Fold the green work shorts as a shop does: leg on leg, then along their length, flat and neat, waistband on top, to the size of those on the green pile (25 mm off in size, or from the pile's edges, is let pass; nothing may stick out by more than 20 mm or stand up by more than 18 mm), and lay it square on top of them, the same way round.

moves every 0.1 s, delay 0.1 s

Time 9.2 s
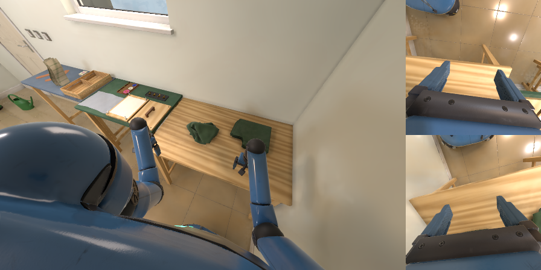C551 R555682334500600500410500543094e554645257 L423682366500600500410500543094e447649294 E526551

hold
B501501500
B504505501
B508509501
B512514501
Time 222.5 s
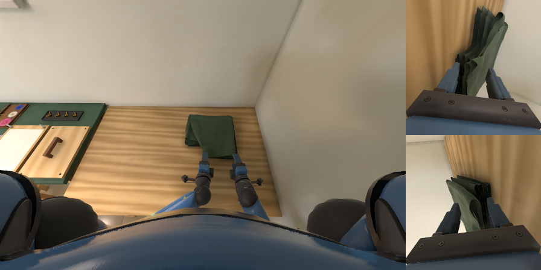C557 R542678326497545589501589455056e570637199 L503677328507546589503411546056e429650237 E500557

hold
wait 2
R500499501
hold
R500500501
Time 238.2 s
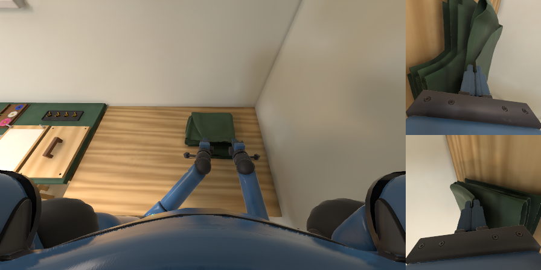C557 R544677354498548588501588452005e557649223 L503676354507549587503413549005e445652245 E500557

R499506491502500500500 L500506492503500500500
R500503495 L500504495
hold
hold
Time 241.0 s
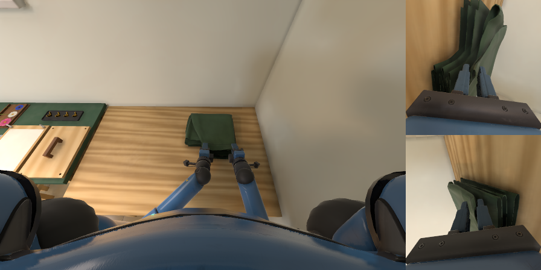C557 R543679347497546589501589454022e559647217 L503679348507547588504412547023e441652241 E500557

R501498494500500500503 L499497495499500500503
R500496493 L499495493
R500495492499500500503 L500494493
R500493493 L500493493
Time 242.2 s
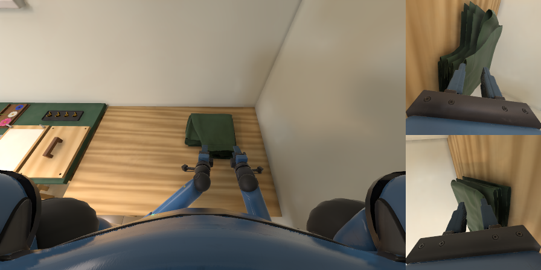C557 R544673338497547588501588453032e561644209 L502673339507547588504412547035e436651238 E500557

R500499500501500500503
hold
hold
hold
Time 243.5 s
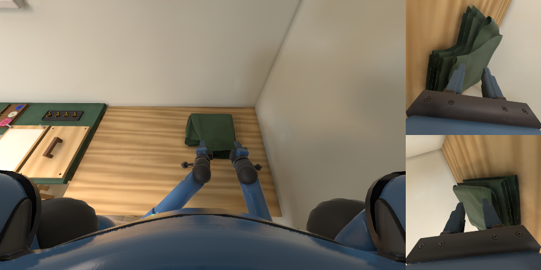C557 R543667342501556583479581446038e561646215 L500667343504556583483419556041e440652241 E500557

R498486514493509511500 L495485514492491489500
R498487516493509511500 L495488515493491490500
R497489519493510510500 L495489518493490490500
R497490521493512510503 L494490521492488490503
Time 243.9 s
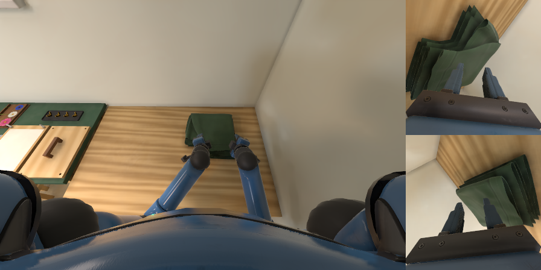C557 R542661350503565576456569442042e556651233 L498661351502566575460432561042e449652250 E500557

R497490524493512511500 L494491525492487490500
R497491528493512511500 L494491528493488490500
R496491531493512510500 L494491530493488490500
R495491532493512510504 L494491532492488490504
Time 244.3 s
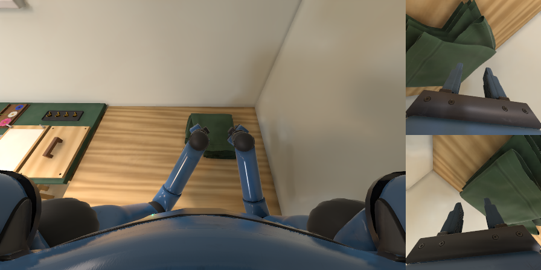C557 R540657362505574567436554446045e552652254 L495657363500574567439447558045e457650263 E500557

R496491533493512511500 L495492534492488490500
R496492534493512511500 L495493534493487490500
R496493534493512510500 L496494534493487491500
R495495533493512510503 L497494533492488491503
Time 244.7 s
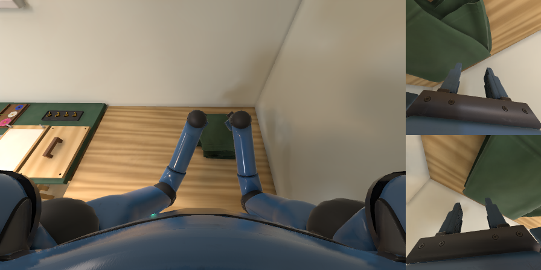C557 R538654377504581558419536455049e548647275 L493654378499581558421464550049e463643280 E500557

R495496531494513511500 L498496531492488490500
R495498529494512510500 L498498529493488490500
R496499528494511508500 L499499528495489492500
R497499528495511506500 L500499527495490494500
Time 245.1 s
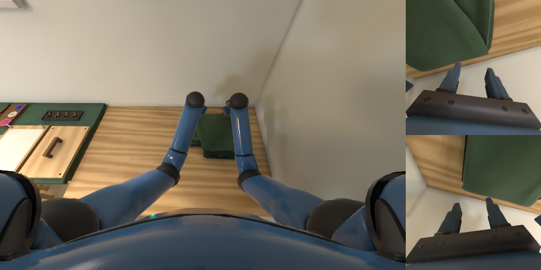C557 R537653389502587550408521466052e547641288 L492653390501587549410479539052e465637292 E500557

R496500528496510505500 L500500528495490495500
R496500528497510505503 L501500528496490495503
R496500527496510505500 L501501528496489495500
R496500526496510505500 L500501527496489496500
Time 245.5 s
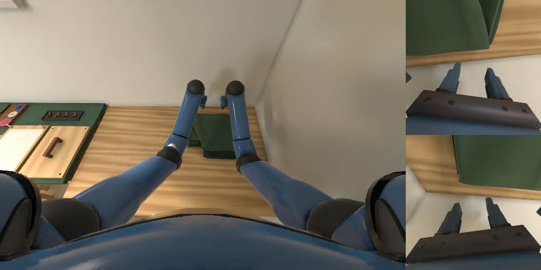C557 R535653403502590543402511483052e545630304 L493654404501591542403490523055e467624307 E500557

R497500524496510505500 L500500524496490496500
R497500521496510505504 L501500521496490495500
R497500517497510505500 L501500517496490495500
R498500512497510505500 L500500512496491496500
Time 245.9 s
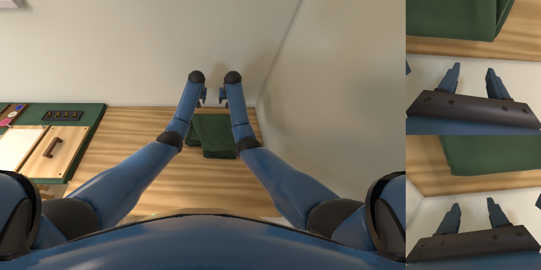C557 R533654412502593537400504496056e544622313 L493654413501593537401497510055e468615315 E500557

R499499507498506503500 L500499506498494497500
R500499502
L500500499500500500500
hold
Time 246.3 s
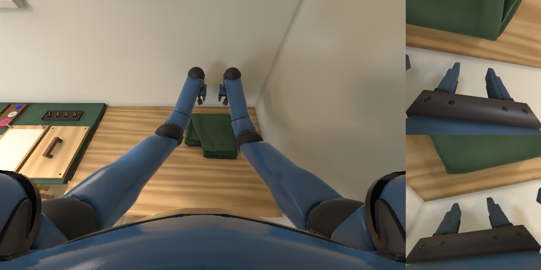C557 R533654415501594535400500503056e543616317 L493654415501594534400500503055e469609320 E500557

hold
hold
hold
hold
R500501499 L500501500
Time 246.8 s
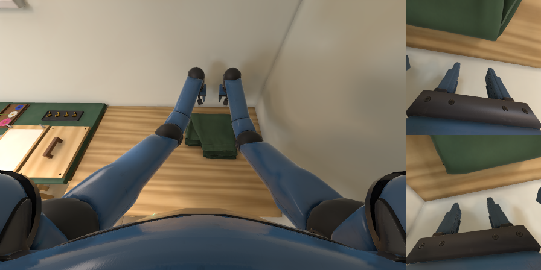C557 R533654415501594535400500503056e543617317 L493654415501594534400500503055e469609320 E500557

R500508499e500508500 L500508500e500508500
R500516500e500516500 L500516500e500517500
R500523500e500521500 L500523500e500522500
R500525501e500521500 L500525500e500521500
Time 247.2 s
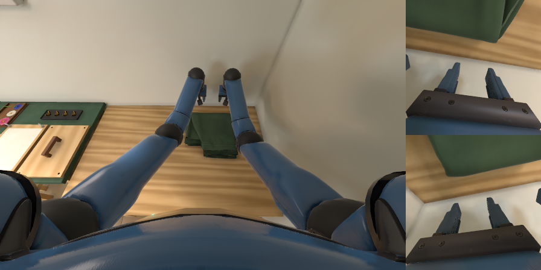C557 R533655415501594535400500503056e543618317 L493655416501594534400500503055e469610320 E500557

R500523500e500520500 L500523500e500520500
R500518500e500519500 L500518500e500519500
R500518499e500519500 L500517499e500520500
R500516499e500519501 L500516499e500520500
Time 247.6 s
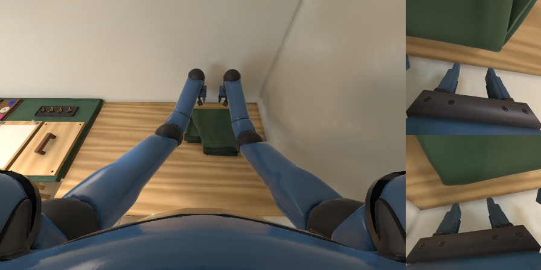C557 R533656415501594535400500503056e544618317 L493656416501594534400500503055e469610320 E500557

R500509500e500515501 L500510500e500516501
hold
hold
L500499499
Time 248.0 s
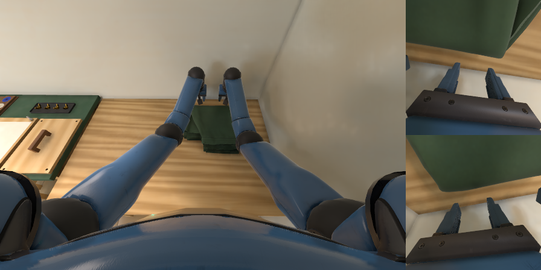C557 R533654415501594535400500503056e543616317 L493654416501594534400500503055e469608320 E500557

hold
hold
R500503499499500500500 L500502500499500500500
R500506499497500500500 L500506499497500500500
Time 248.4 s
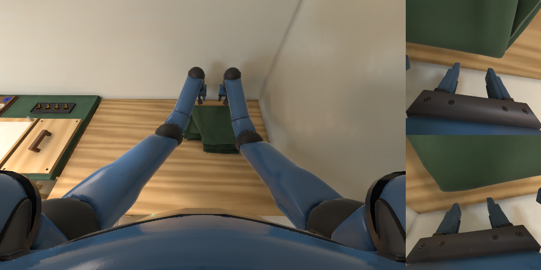C557 R533654415501594535400500503056e543617317 L493654416501594534400500503055e469608320 E500557

R500510500496500500500 L500509500496500500500
R500512501496500500500 L500511500496500500500
R500513501496500500500 L500513500496500500500
R500512500496500500500 L500512500497500500500
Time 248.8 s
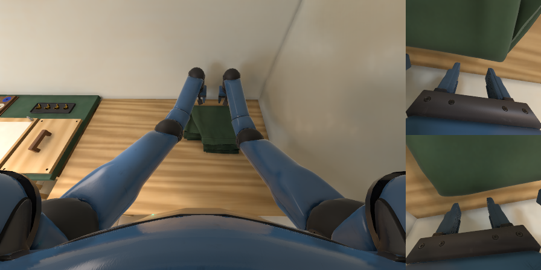C557 R533658415501595530400500503056e543614319 L493658415501596529400500503055e469605322 E500557

R500511499496500500500 L500510500497500501500
R500507499496500501500 L500507499496500501500
R500504498496500501500 L500504498496500500500
R500502498497500500500 L500502497
